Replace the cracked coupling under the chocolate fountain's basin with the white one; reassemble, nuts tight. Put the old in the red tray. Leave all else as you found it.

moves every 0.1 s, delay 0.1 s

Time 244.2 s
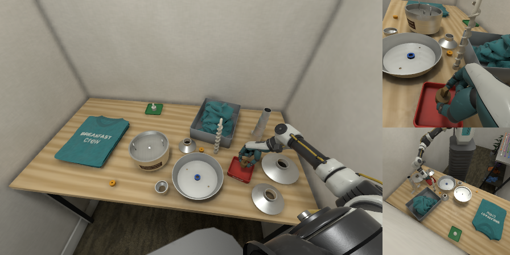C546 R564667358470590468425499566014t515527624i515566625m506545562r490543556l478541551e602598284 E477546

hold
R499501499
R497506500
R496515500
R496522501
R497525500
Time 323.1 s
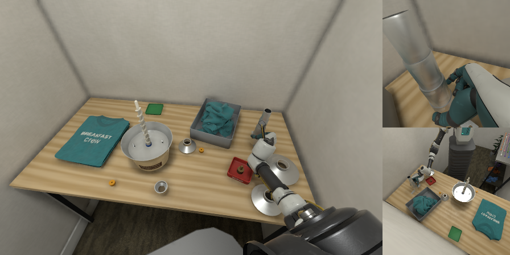C546 R592666401483564575597500522041t515509625i515585626m506544574r490540566l479539559e577621280 E477546

Ri500503500
Rm500500501
hold
Rt500511500i500489500
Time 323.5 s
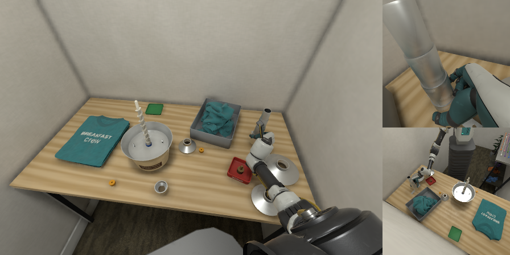C546 R592668402483564575597500522044t515507625i515587626m506544574r490540566l479539560e575622283 E477546

hold
Rt500511500i500489500
Rt500502499i500498499r500500499l500500499
Rt500512498i501488498m500500498r500500497l500500498
Rt502523495i503477495m500500497l501500497
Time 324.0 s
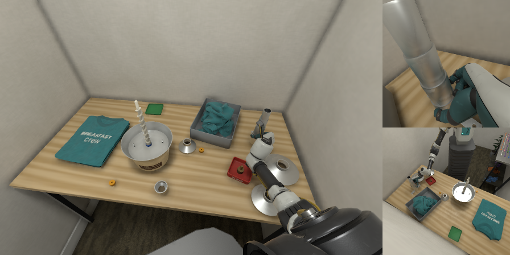C546 R592668402483564575597500522032t515514624i515579625m506544574r490540566l479539560e575622282 E477546

Rt502527494i503473494m500500497r500500497
Rt502529493i503471493m500500497r500500497l501501497
R499497499m500500497r500500497
R500495499t503529493m500500497r500500497l500500498
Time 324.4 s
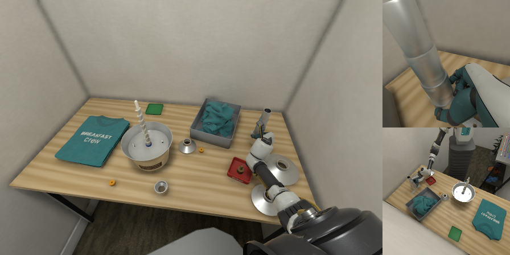C546 R592668402483564575597500522029t514517624i514578625m506544570r490540562l479540556e575622282 E477546

R500491499i504471493m500500497r500500497l500500498
R500486500
R499482500m500500497r500501497l500501498
R499480499
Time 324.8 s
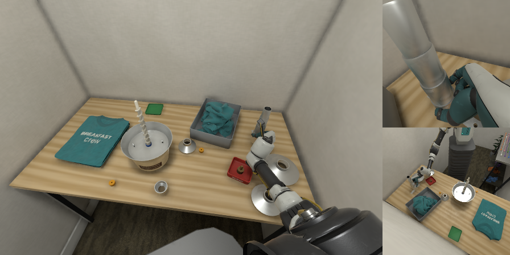C546 R592665402483564575597500522029t514517624i515578625m506544567r490540559l479540554e576621282 E477546

R499479498m500500497l500501498
R499479499
R499482499m500501498r499501499
R499487499
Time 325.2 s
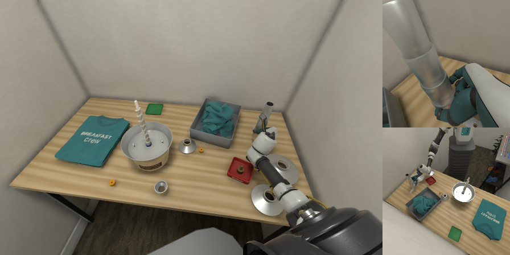C546 R592657402483564575597500522030t514516624i515578625m506544564r490541557l478541552e580619281 E477546

R499491499
Rt504529493r500501499l500501499
hold
hold
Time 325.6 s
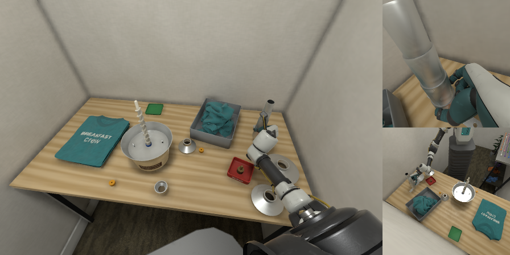C546 R592655402483564575597500522030t514516624i515578625m506545563r490542556l478542551e581619281 E477546

hold
hold
R500497498
hold
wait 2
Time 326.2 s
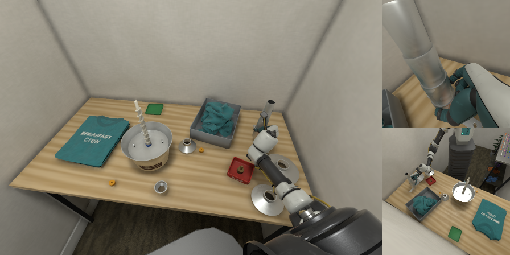C546 R592655402483564575597500522030t514516624i515578625m506545563r490542556l478542551e581619280 E477546

R495491500500499500500
R489482501500497500500
R481469503500494500500
R476460503500492500500
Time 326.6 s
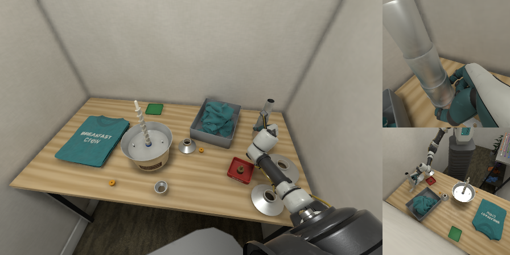C546 R590653402481564575597500524030t514516624i515578625m506545563r490542556l478542551e582618280 E477546

R471453504500491500500
R469451505500490500500
R468449506500489500500
R469448505500489500500
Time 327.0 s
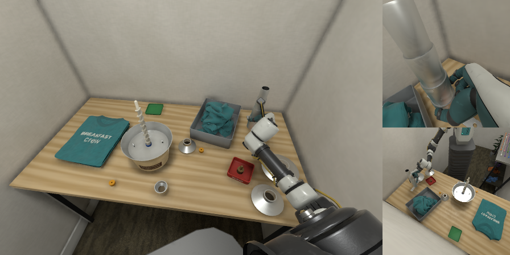C546 R579636404473564572594500535030t514516624i515578625m506545563r490542556l478542551e585616282 E477546

R469449505500489500500t505529493r500501500
R469449505500490500500
R468449505500490500500
R468448505500490500500
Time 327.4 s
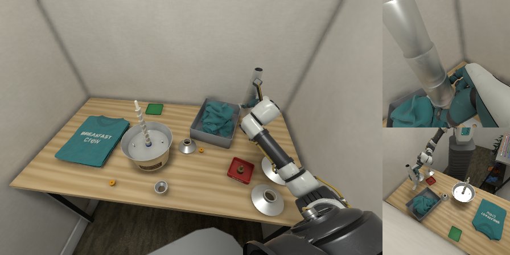C546 R565614407461564566587501550030t516516624i515577625m506545563r490543556l478542551e584612291 E477546

R467449505500489500500
R467451504500489500500
R464455502500488500500
R459460499501488500500
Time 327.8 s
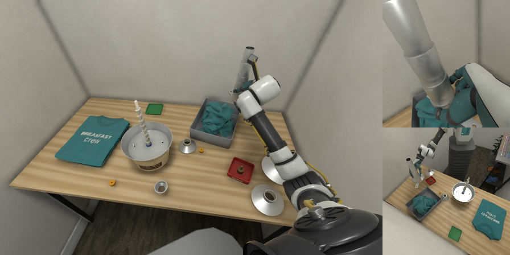C546 R552595408452565559578501562030t516516624i515577625m506545563r490543556l478542551e576609302 E477546

R453467495501487500500
R450472492500486500500
R448474490500486501500
R448475490500486501500
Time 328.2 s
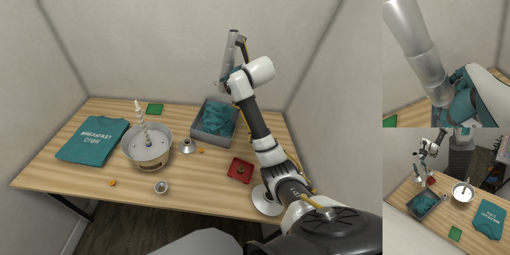C546 R533582406442565549565501576030t516516624i515577625m506545563r490543556l478542551e559610310 E477546

R447475490500486500500
R447475490500486500500
R447476490500486500500
R448476490501485500500
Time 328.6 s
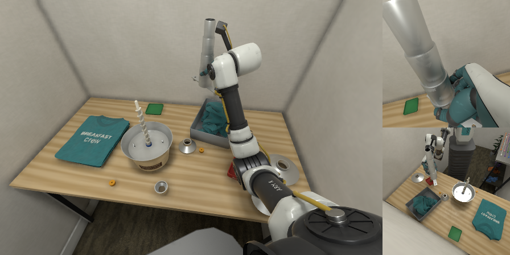C546 R511573402433564537549501587030t516516624i515577625m506545563r490543556l478542551e538607315 E477546

R452479489500484500500
R455484488500484501500
R459490486500482501500
R463496485500481500500
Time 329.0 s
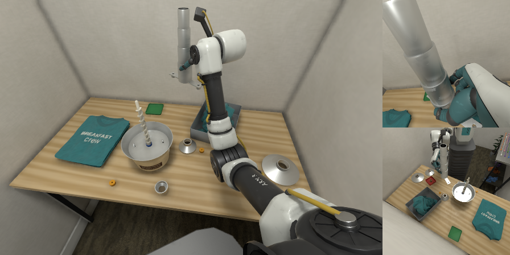C546 R494567399427564524532501595030t516516624i515577625m506545563r490543556l478542551e528603317 E477546

R466499484500480500500
R466499483500480501500
R466499483500480501500
R465500484500480500500
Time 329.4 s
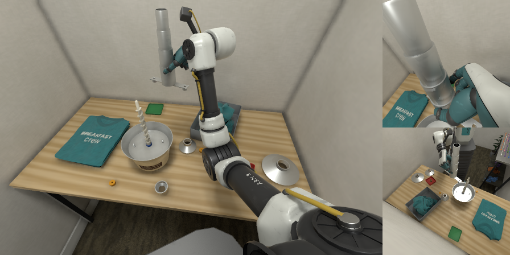C546 R480567392423564503505501600030t516516624i515577625m506545563r490543556l478542551e522601317 E477546

R465500484500480500500
R465500484500480500500
R465500483500480501500
R465500484500480501500
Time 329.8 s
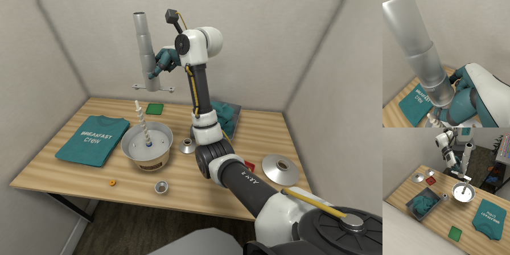C546 R466568385426564481477502597030t516516624i515577625m506545563r490543556l478542551e517598318 E477546

R469501485501482501500t502529493
R474503488501486500500
R483505491500491500500
R491504495500495500500
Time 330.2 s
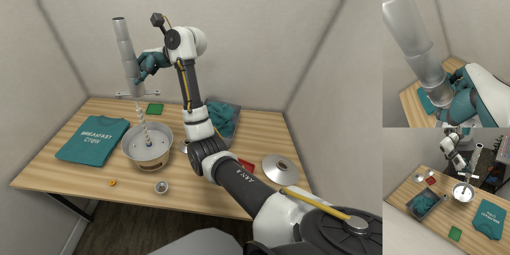C546 R452570379433564462452501588030t515516624i515577625m506545563r490543556l478542551e511594318 E477546

R497502497
hold
hold
hold
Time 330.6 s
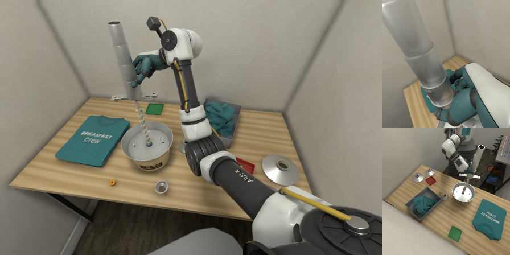C546 R451571378434564460449501586030t515516624i515577625m506545563r490543556l478542551e511594318 E477546

hold
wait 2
R500498497
hold
hold
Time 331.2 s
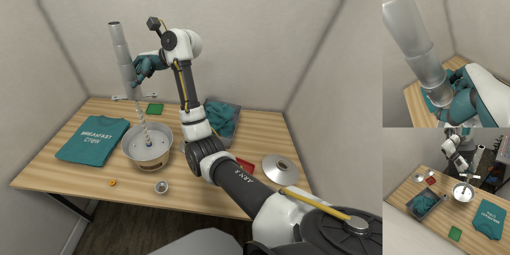C546 R451572378434564460450501586030t515516624i515577625m506545563r490543556l478542551e511595317 E477546

hold
R499498499
R498500499
R499504498
R499510498
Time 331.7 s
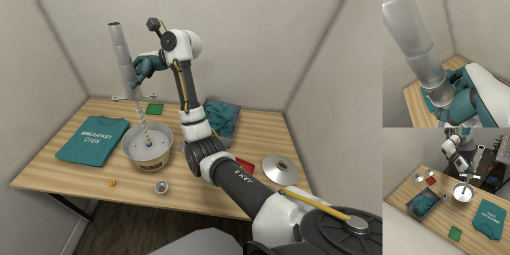C546 R451573378434564460450501586030t515516624i515577625m506545563r490543556l478542551e511595317 E477546

R500519498501500501500
R500528498
R500534498500500500500
R499536499
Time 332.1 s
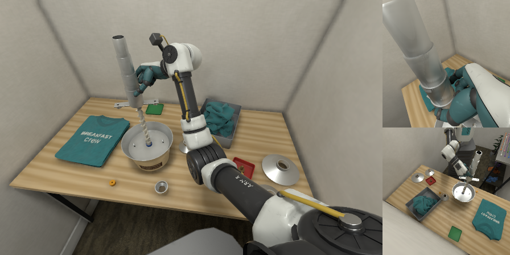C546 R451582378433563461449500586030t515516624i515577625m506545563r490543556l478542551e512600314 E477546

R499538499t504529493
R499537498
R500537498
R500537498
